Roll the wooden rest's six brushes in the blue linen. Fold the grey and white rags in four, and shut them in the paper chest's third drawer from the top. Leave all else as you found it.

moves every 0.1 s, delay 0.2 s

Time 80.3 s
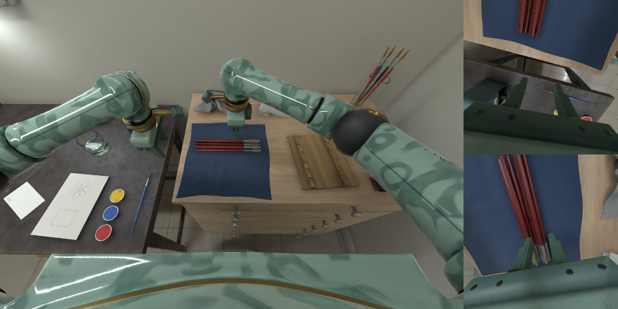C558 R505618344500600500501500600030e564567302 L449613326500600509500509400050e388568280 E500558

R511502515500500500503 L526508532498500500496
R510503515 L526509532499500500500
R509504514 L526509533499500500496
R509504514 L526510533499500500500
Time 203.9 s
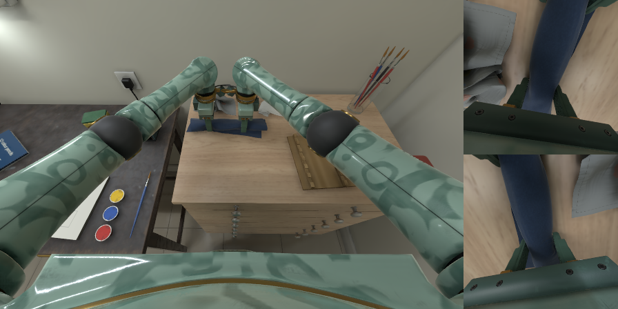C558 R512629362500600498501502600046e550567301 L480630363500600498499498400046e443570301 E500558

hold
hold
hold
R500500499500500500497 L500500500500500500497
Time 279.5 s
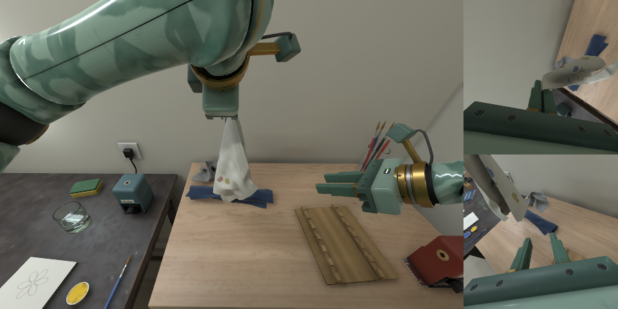C536 R552571319442557558571500570035e633569243 L497533336501564577500577436002e429521299 E500536

hold
hold
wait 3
R490500501500492501500
R479501502500484501500
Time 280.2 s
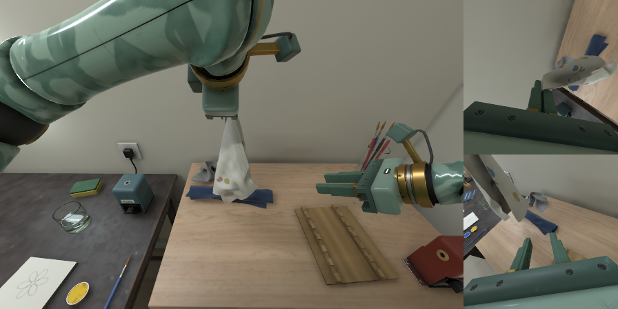C536 R552571319442557558571500570035e633569243 L497533336501564577500577436002e429521299 E500536

R474501503500480500500
R474501503500480500497
R474501502500481501500
R475501502500481501500
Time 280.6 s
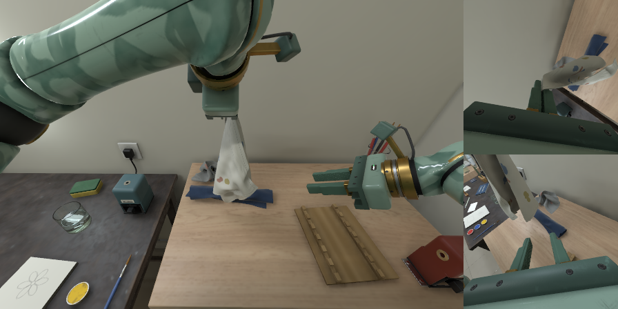C536 R545572320432557547557500582035e629573250 L497533336500564577500577436002e429521299 E500536

R476501502501481500500
R476501502501481500500
R476501502500481501500e475508528
R476501502500480501497
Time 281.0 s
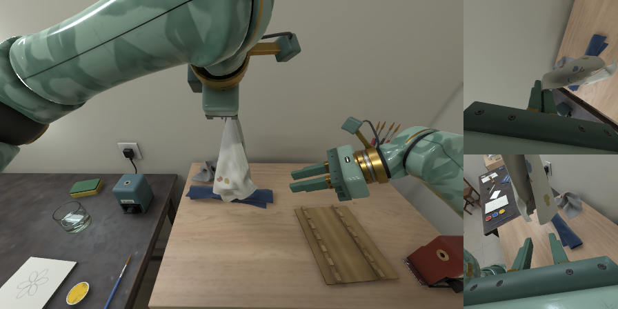C536 R534572321422557526532500595032e621578262 L497533336500564577500577436002e429521299 E500536

R476501502500480501500
R478501501501482500500
R487500500501489500500
R496500500
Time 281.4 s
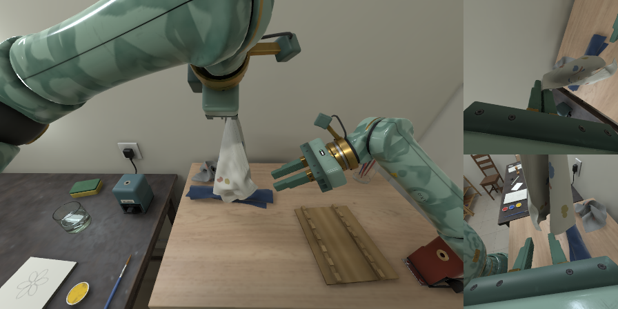C536 R524573322417556502503500600029e611580274 L497533336500564577500577436002e429521299 E500536

hold
hold
hold
hold
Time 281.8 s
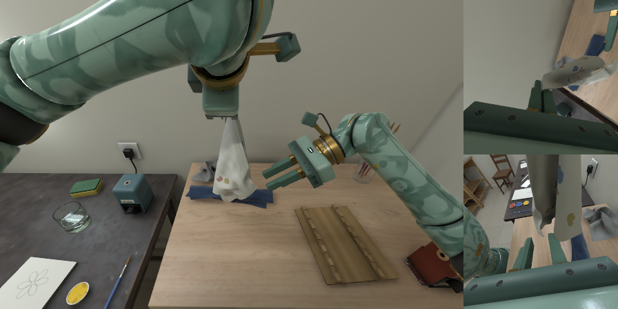C536 R521574322417556494493500600029e607580278 L497533336500564577500577436002e429521299 E500536

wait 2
R495502499
R490505498
R488506498
R488506498
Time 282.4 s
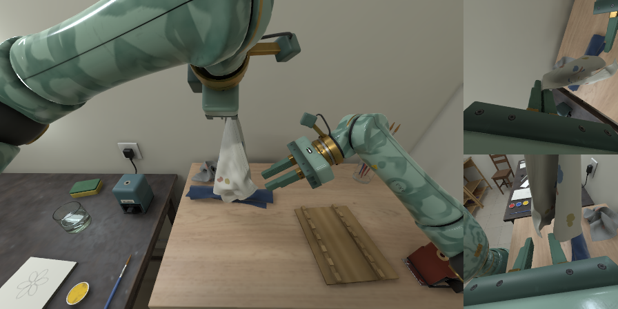C536 R519574322417556495493500600029e606580278 L497533336501564577500577436002e429521299 E500536

R489506498
R489506499
R488506499
R488506498
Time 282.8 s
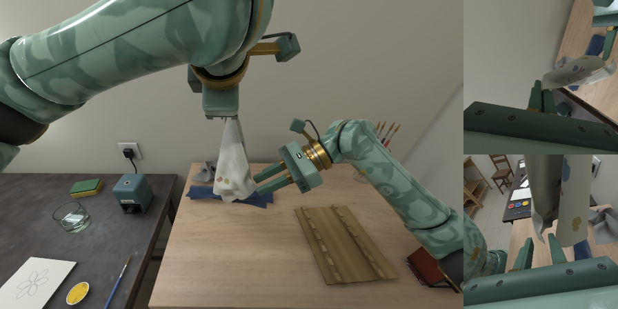C536 R515577322417556495493500600029e604582278 L497533336500564577500577436002e429521299 E500536

R489506498
R490505498
R493504499
hold
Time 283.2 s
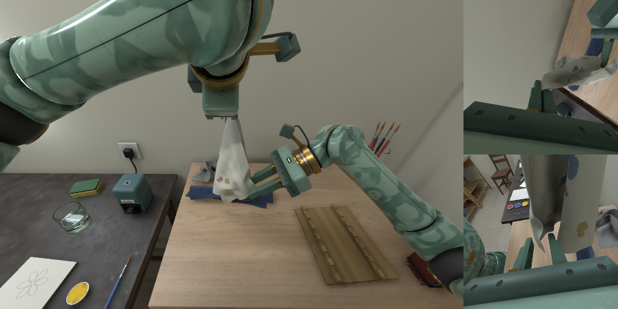C536 R509580321417556495493500600029e600585279 L497533336500564577500577436002e429521299 E500536

hold
hold
R500499499500500500494
hold
R500499499500500500495
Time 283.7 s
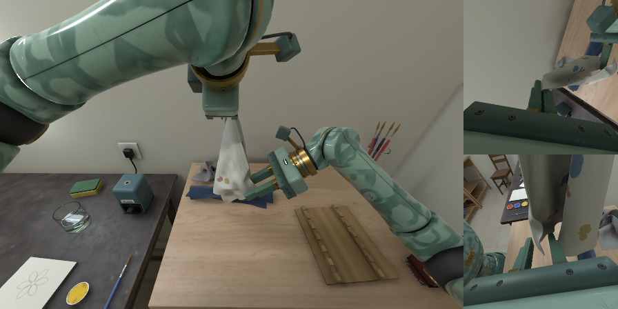C536 R509581321417556495493500600029e599585279 L497533336501564577500577436002e429521299 E500536

hold
R500499500500500500494
hold
R500500499500500500496
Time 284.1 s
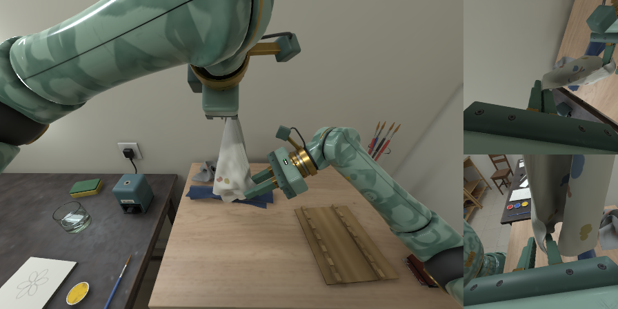C536 R509580321417556495493500600014e600585279 L497533336501564577500577436002e429521299 E500536

R500500499
hold
hold
R500499500500500500497
hold
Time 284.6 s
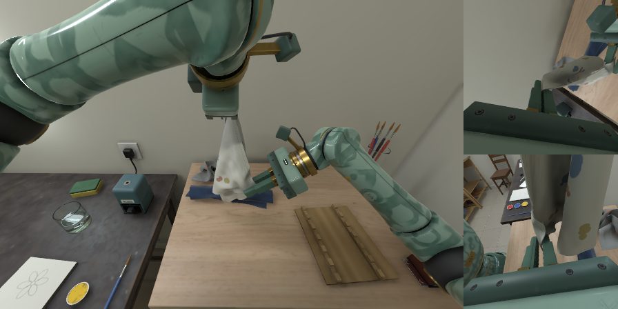C536 R509581321417556495493500600010e600585279 L497533336501564577500577436002e429521299 E500536

R500500499500500500497
hold
hold
R500499499500500500504
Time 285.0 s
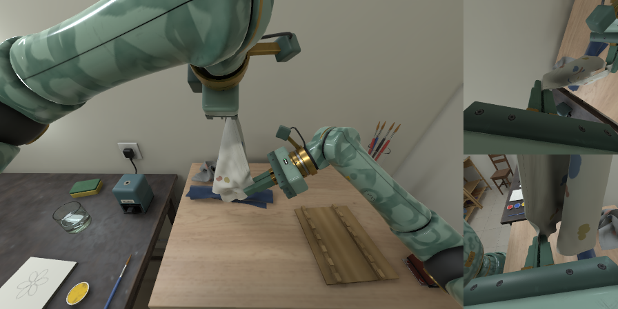C536 R509581321417556495493500600002e600585279 L497533336501564577500577436002e429521299 E500536

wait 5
R505495501502502495500 L495498499498500500500
R510491501505503489500 L489497498495500500500
R513488501506504487500 L486496497494500500500
R513487501506504487500 L486497497494500500500
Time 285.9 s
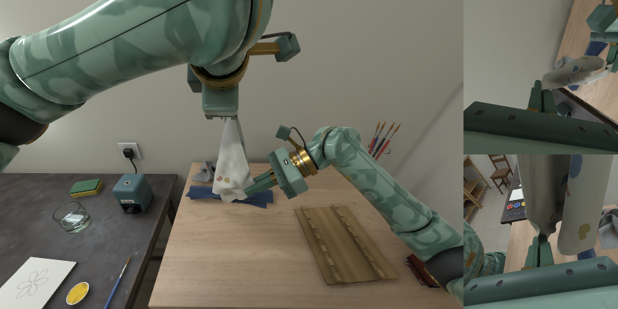C536 R509580321418558496494499600002e600584280 L496533336500565576500576435002e428521299 E500536

R514487502506504487500 L486500497494500500500
R513487503506503486500 L485503497494499500500
R513486503506503486500e502473510 L484504497494499501500
R513485502506504487500e502474508 L485505496494500501500
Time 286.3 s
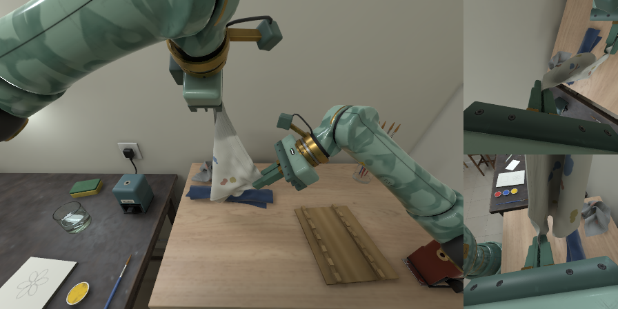C536 R515575322431572506499491600002e604573283 L491532335501572570500570428002e423519297 E500536

R513485503506504487500e501473508 L486508496494500500500
R513485503506504487500 L487512495494500500500
R512485504506503487500 L487513496494500500500
R511485504506503487500 L488514495494500500500
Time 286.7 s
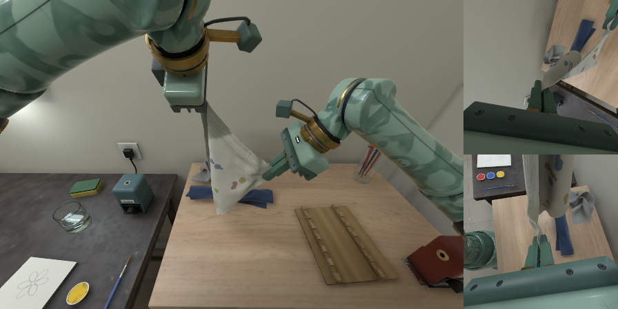C536 R521569323446583516502482598002e605562287 L484535334500577563500563423002e418519296 E500536

R509486504506504487500 L490516495494500500500e492510500
R508487504506504487500 L491518495494500500500e493513501
R507488504506504487500 L492518495494500500500
R506488503506504487500 L493519495494500500500
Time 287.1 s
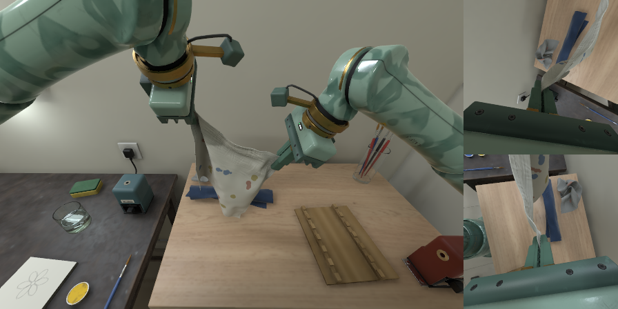C536 R525563325464590526503473596002e604550290 L480541332500582557500557418002e413523295 E500536

R505489503506504487500 L495519495493500500500
R503491503506504487500 L496519495493500500500
R502493504506503487500 L497519496494500500500
R502493503505503487500 L497518496495500500500
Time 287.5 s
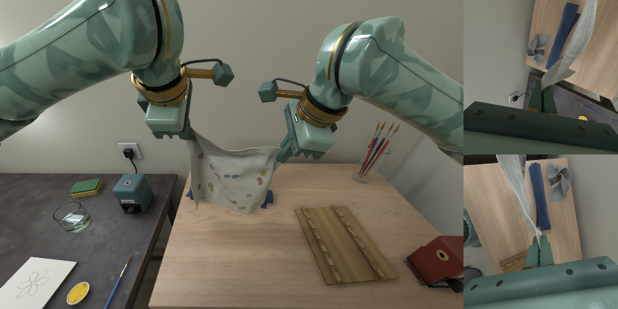C536 R528559327483592535503465594002e601539292 L477549330500587549499549413002e410528295 E500536

R501495502504502492500 L498511497
R501497500502501497500 L499504498498500500500
hold
hold
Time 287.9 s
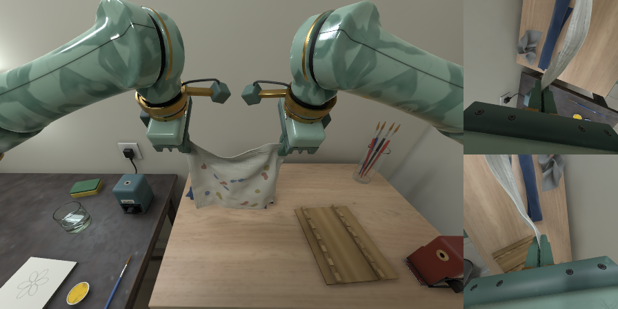C536 R529556328500591542500458591002e597530293 L476556329500590543499543410002e409531295 E500536

hold
L500499499
hold
hold
